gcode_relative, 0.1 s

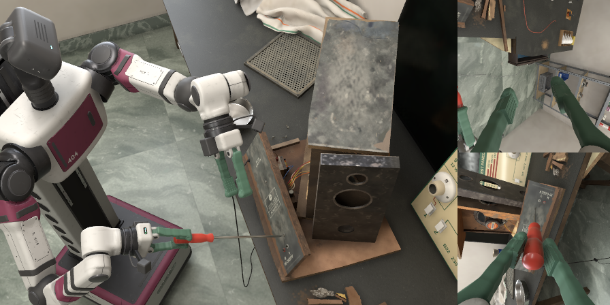R 490 -109 199, 69 60 -40, -29 -28 -92, 21. L 617 -40 415, 54 -54 -64, 66 -19 72, 48. Camera 933 -523 1349, -33 49 -81, 88 46 -8

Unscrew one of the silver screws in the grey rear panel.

T1 G91 G1 X0.2 Y-0.2 Z0.4 A7.9 B7.3 C-4.8 S0.1
T2 G91 G1 X0.0 Y0.1 Z0.0
